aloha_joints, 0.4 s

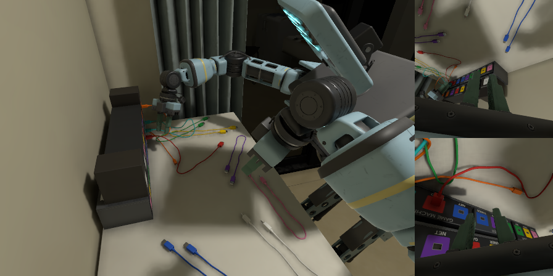R joints 135 56 -105 76 110 -65 -30, 645 -374 889, 29 31 -91, -72 69 0, 31. L joints 132 48 -62 112 -77 90 -165, 488 159 1092, 30 -41 -86, 80 60 -1, 14. Torso joints 322. Base. Camera 668 521 1433, -19 -81 -56, -97 25 -2
[2.312, 0.838, -1.080, 1.947, -1.344, 1.578, -2.874, 0.13, 2.353, 0.976, -1.835, 1.331, 1.924, -1.133, -0.527, 0.28, 0.322, 0.000, 0.000, 0.000]

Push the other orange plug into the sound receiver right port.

[2.304, 0.841, -1.084, 1.952, -1.349, 1.571, -2.875, 0.13, 2.278, 0.878, -1.766, 1.221, 2.055, -1.286, -1.026, 0.28, 0.326, 0.000, 0.000, 0.000]
